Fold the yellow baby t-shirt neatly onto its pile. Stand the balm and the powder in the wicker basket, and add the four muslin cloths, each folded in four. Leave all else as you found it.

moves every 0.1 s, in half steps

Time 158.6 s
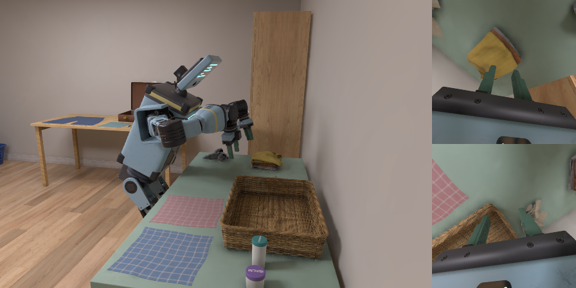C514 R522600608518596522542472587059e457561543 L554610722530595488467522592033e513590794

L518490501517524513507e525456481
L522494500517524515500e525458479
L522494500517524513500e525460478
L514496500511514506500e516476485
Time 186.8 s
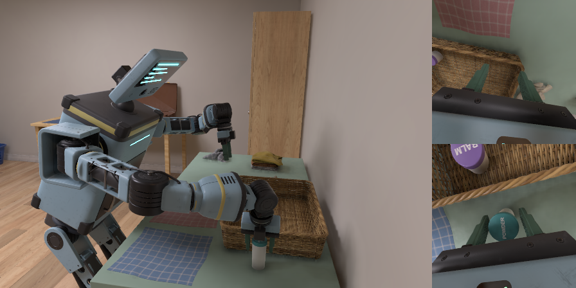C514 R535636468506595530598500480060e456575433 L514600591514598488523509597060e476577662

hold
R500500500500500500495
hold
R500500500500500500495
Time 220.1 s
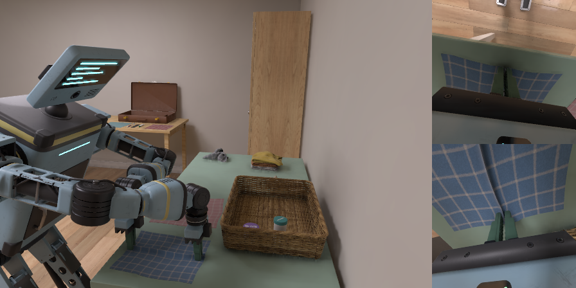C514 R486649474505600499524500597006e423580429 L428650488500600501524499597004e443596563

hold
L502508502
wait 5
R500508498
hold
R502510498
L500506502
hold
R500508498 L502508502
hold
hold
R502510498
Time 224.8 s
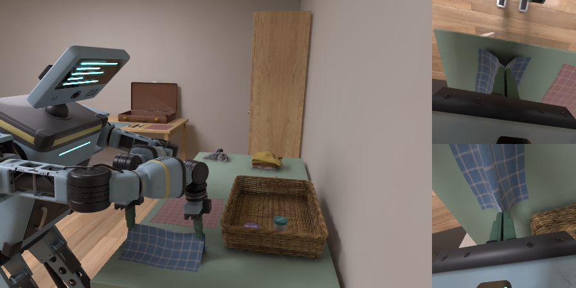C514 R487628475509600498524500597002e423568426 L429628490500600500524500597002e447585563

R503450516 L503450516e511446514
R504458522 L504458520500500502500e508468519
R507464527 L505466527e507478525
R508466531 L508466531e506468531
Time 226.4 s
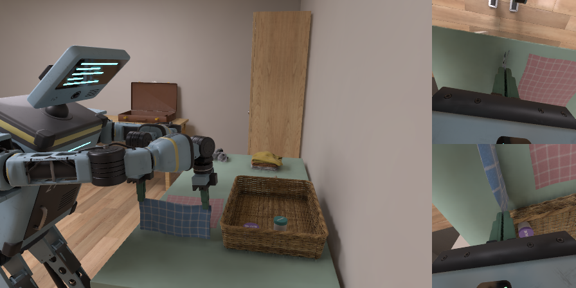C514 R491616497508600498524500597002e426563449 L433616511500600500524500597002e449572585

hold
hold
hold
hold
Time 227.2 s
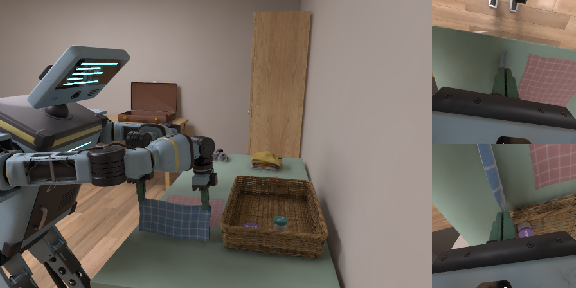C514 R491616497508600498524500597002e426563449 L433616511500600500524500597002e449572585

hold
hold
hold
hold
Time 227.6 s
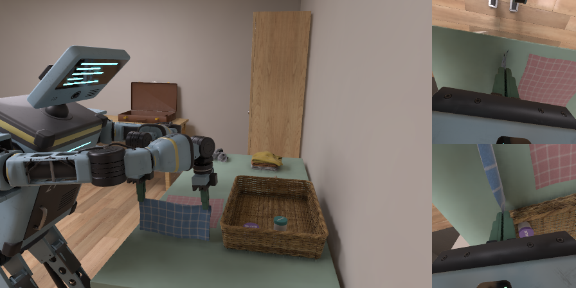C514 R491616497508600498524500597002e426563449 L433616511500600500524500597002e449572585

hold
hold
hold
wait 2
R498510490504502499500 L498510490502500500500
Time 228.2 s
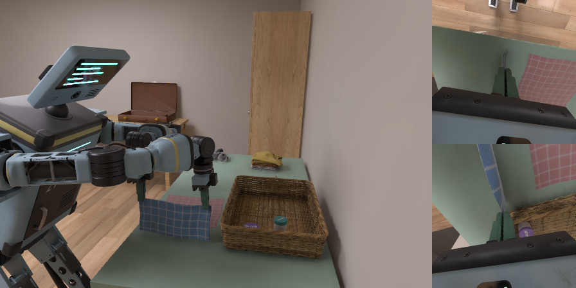C514 R491616497508600498524500597002e426563449 L433616511500600500524500597002e449572585

R496522478506502499500 L496522478
R494528471508500498500 L494526471504500497500
R493526473508498498500 L494524471504500497500
R493522475510500498500 L493524475504500499500
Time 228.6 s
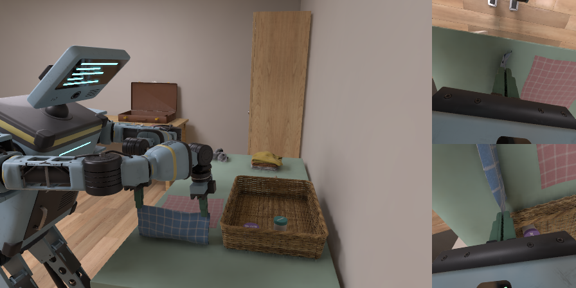C514 R490621492509600503524495597002e426566440 L432621506501600503524497597002e449574578

R494524477512500498500 L493524475504500499500
R495524474514500497500 L495522474504500499500
R495522473514500497500 L495522473504500499500
R493522473514500497500 L495522473504500497500
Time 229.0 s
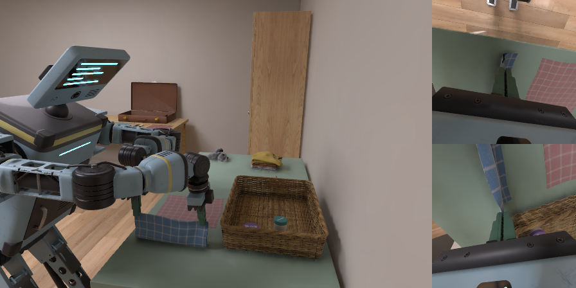C514 R489626486511599512524485596002e424570429 L431626500501600506524494597002e449577571

R493522475514498497500 L495522473506500497500
R495524473514498497500 L495522473
R495524473516500497500 L495522473504500499500
R493524473516500497500 L493524475506500499500
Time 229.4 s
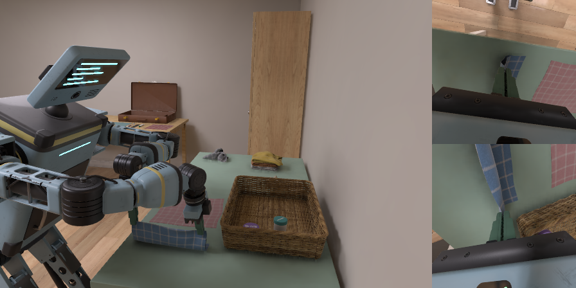C514 R488631481514596523523475594002e420575419 L430631494502599510524490597002e448579563

R493524475516498497500 L495526473506500499500
R495526474518498497500 L495526473506500499500e492502461
R495528473518500497500 L495526473506500499500e490502459
R494528471518500497500 L495524473506500499500
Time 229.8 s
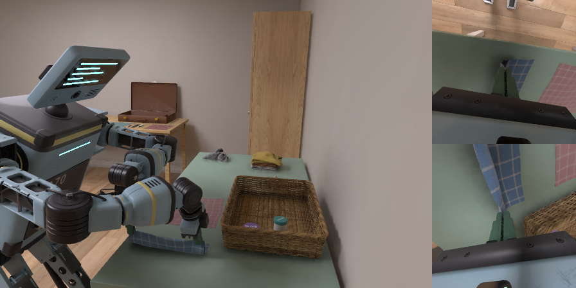C514 R486636475516593534521463590002e415581410 L429636489503599515524485596002e447580554

R493526473518500497500 L495526473508500498500
R492526471518498497500 L494526471508500498500
R494524469518498497500 L494524469506500499500
R494522469518500497500 L494522467506500497500
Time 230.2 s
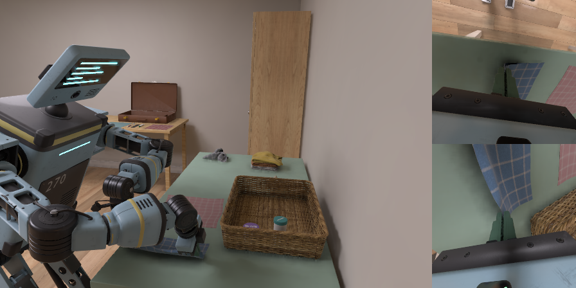C514 R485642468518587546520451585002e409587403 L428642482503598520523480595002e443582545

R494522469518500497500 L494520467506500497500
R494520467520498496500 L491520465506500499500
R494518467518500497500 L494518467506500499500
R495510476510500498500 L496510478
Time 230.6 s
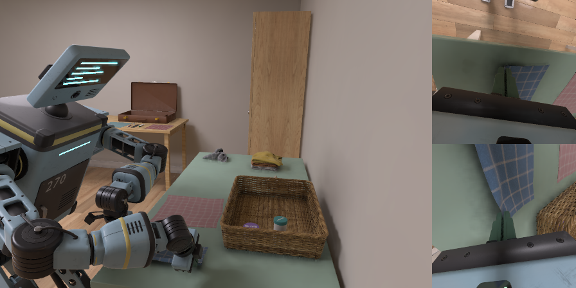C514 R484646461520580557518440578002e403593397 L426646475505597525523475594002e439584536

hold
L500500502500500500500
R500502502500500500500
hold
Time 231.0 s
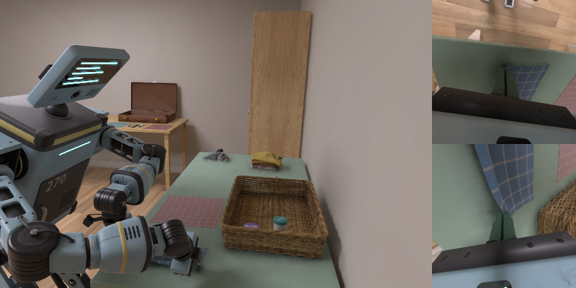C514 R484646460520579559518438577002e402593397 L426647474505597525523474594002e438585535

hold
hold
R500498502500500500510 L500500500500500500510
R500496500500500500511 L500500500500500500511
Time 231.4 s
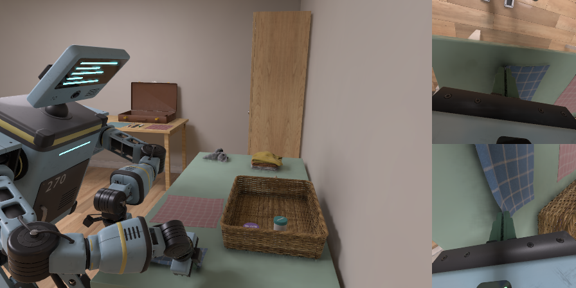C514 R484646460520579559518438577006e402593397 L426647474505597525523474594008e438585535

R500496500
R500496500500500500507 L500500500500500500507
hold
R500498500 L500498498
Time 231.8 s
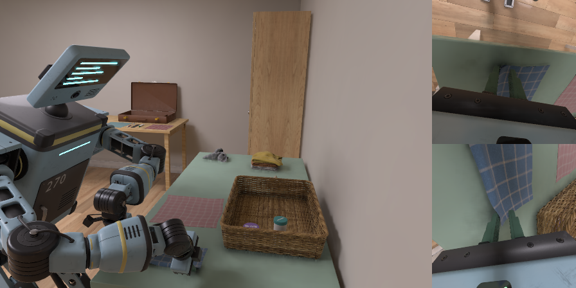C514 R484646460520579559518438577020e402593397 L426647474505597525523474594020e438585535

R499498494 L498498492
R497498486 L497498486
R496498478 L496500478
R494500477500500500503 L493500473500500500503
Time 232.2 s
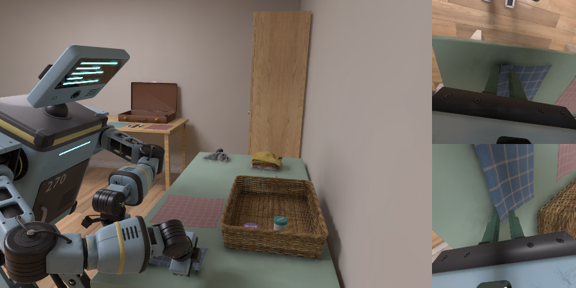C514 R483645458520579559518438577020e401593395 L426646471505597525523474594020e437585532

R493498475 L493500475
R495496476498500500504 L496496480498502500503
R498484480493506507500 L498484490490506502500
R499472484486510513504 L500468498483510505504
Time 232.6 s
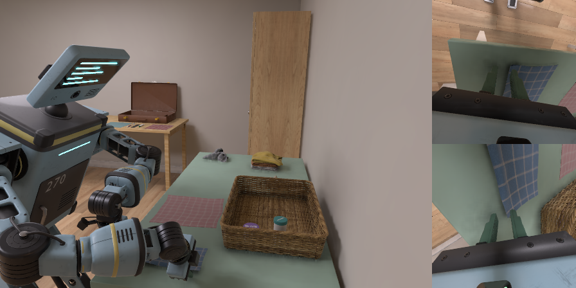C514 R482644453519580557520440578026e400591393 L424645467505597523525477594026e436584530

R497462486481512516500 L503456504479512506500e528480541
R496460489481514518503 L503454507479512506503e529478543
R495462487487520519500 L505460513485520505500
R491470487493524518503 L508468521489528504503
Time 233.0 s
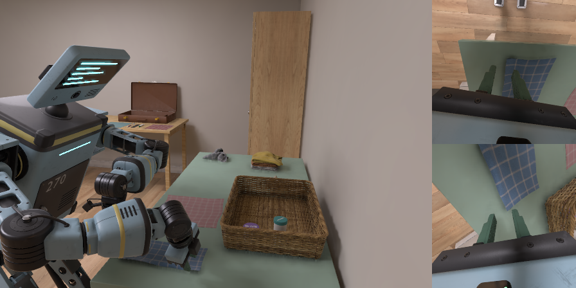C514 R481636450514588545536453581033e403583393 L425636469502600508536492593033e441580539

R487476486495528515500 L514474530490532502500
R481476487497528515503e493474487 L519476537490534502503
R477478488497528515500 L525478544490534502500
R475478488497528515503 L528478550490532502503
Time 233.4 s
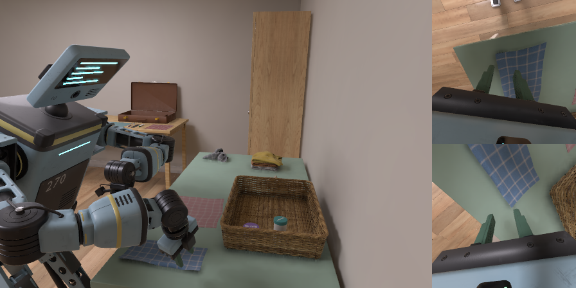C514 R478630447513591539557461572039e401578390 L429630476502600500558499581039e446578551

R471484489495528517500 L528482552492532502500
R472482491495528517503 L531482553492532502503
R470486493497528515500 L533486553490532502500
R470488493497528515503 L534488549490532502503
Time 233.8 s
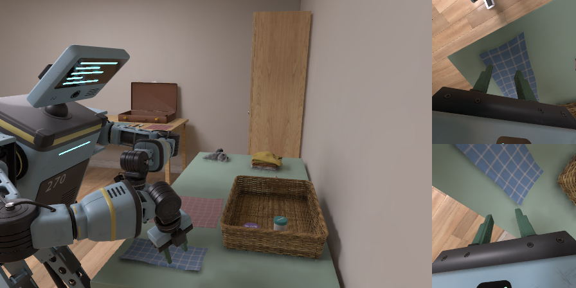C514 R472627445510593534575471559045e399575388 L435627488500600492576505565045e449577567

R471492495497528515500 L531492543490532500500
R473496499497528515500 L530494539492532500500
R474498501499530515500 L529498533494532499500
R476500503498530513500 L528500529497532496500
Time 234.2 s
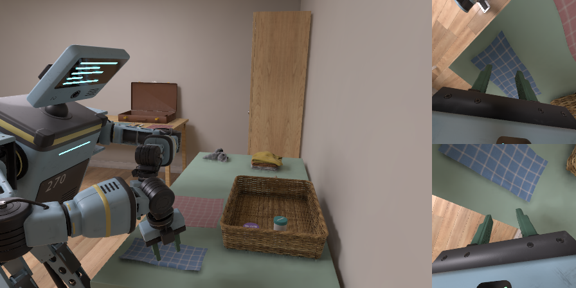C514 R466626445507595531589480542048e397574386 L442625496497599486589509545048e448578580

R474500503498530511500 L530500527499534494500
R474500505500532510500 L532500527497534494500e498490531
R474502505500532510500e488490488 L533502524497532494500
R474504505500532510500e488492490 L535502524499532494500
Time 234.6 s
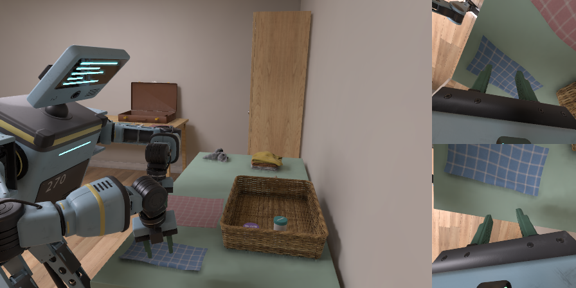C514 R460626446506596529597488520048e395572383 L448625502497599485598506521048e448576587

R474502505500532508500 L535502522499532496500
R473504505500532508500 L534504520497532496500
R471506508500532510500 L534508518497534494500
R473506507500532510500 L538506515497534494500
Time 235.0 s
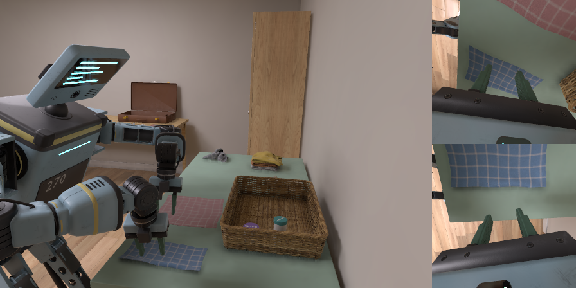C514 R455627447506596527600495496048e392572381 L456626507497599484600503496048e447576591

R473508505500532510500 L539508513497532494500
R473508505500528510500 L535508512497530494500
R482506503499518506500 L522506506499520496500
L509502502
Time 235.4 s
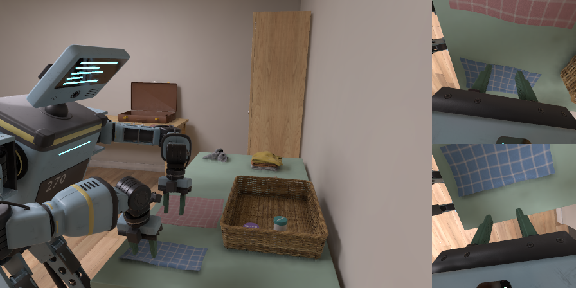C514 R449628448505597526597501476048e390573380 L463628509496599483597500476048e446577592

R500500500
hold
R502502508 L497502494
R510516539500498500500 L492518467500498500500
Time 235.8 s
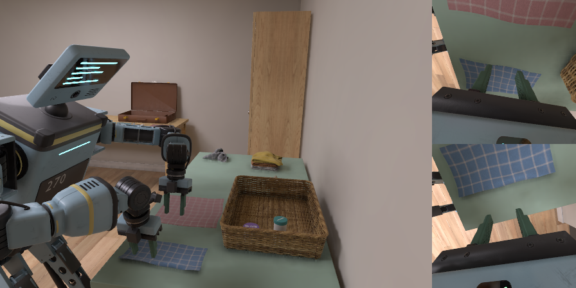C514 R449628449505597525597501476048e391573381 L463628509496599484597499475048e447577592

R518532572 L486536439500496500500
R522538581500496500500e556518548 L483544434500496500500
R520536572e547514546 L485540442498496500500
R514532550500496498500e533514534 L488536458498496500500
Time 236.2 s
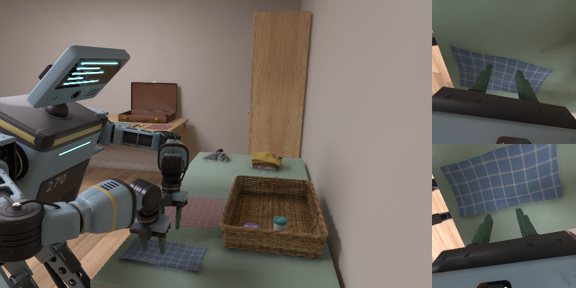C514 R453635464504597526598501478048e401576390 L460636496497599483598500478048e448582580

R506532533 L493534473500496500500
R503532516 L495534487
R503528504 L501528496e497508496
R500528500 L500528500498500500500e498506500
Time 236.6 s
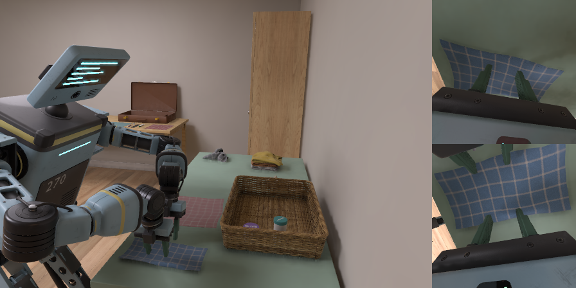C514 R454642468505597525598501479048e404580394 L459643492497599484598500480048e447585577

R498524500 L500524500e498508500
R500520500 L500520500
R500514500 L500514500
R500512500 L500512500
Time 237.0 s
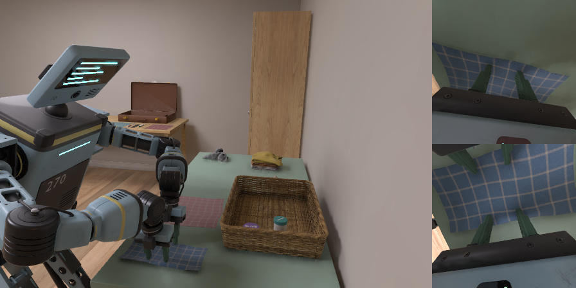C514 R454647468505597525598501479048e404582394 L459648492497598483598500480048e447587577

R500510500 L500508500
L500504500
L500502500
hold
hold
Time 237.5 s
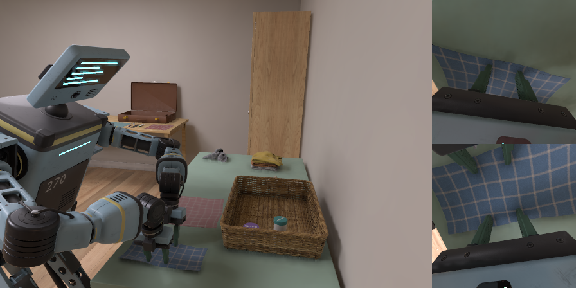C514 R454648468505597526598501479048e404582394 L459649492497598483598500480048e447588577

R500502500 L500502500
R500504502 L500504500
R500506502 L500506498
R500508502 L500506498
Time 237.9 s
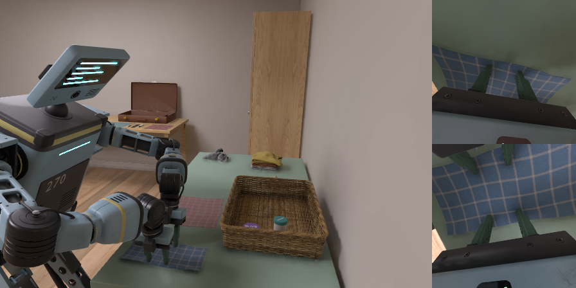C514 R454649469505597526598501479048e404583394 L459649492497598483598500480048e447588576

R500508502 L500508498
R500508502
R500510500
hold
R500508500500500502492 L500506500500500500491
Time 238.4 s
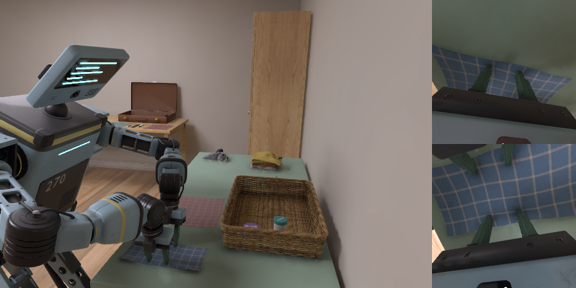C514 R455649469506597525598500479048e404583395 L459649492497598483598500480048e447588576

hold
hold
L500506500500500500503
R498508500500498502494 L500506500500500500495
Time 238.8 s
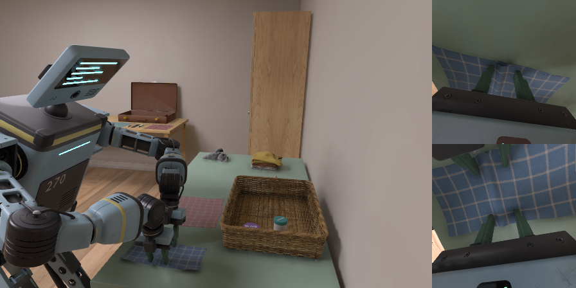C514 R455649469505597525598500479035e404583395 L459649492497598483598500480041e447588576

hold
R496508501500500502500
L500508500
R498508500500500502494 L500508500500500500493
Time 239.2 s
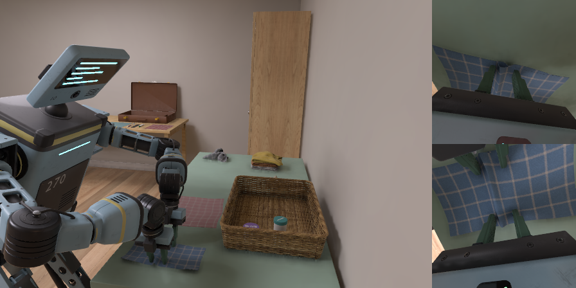C514 R455649469505597526598500479029e404583395 L459649492497598483598500480029e447588576

L500506500
hold
hold
R498508498500500502493 L500508500500500500494
hold
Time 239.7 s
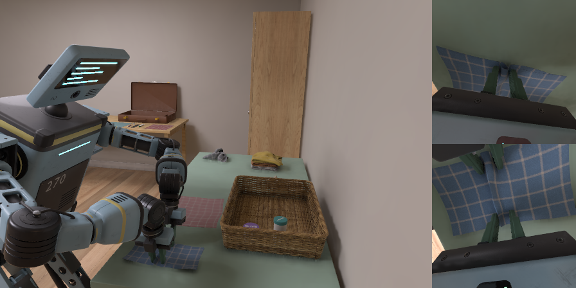C514 R455649469505596526598500479022e404583395 L459649492497598483598500480023e447588576

hold
L500506502
R498508500500500500495 L500506502500500500493
hold
L500508500
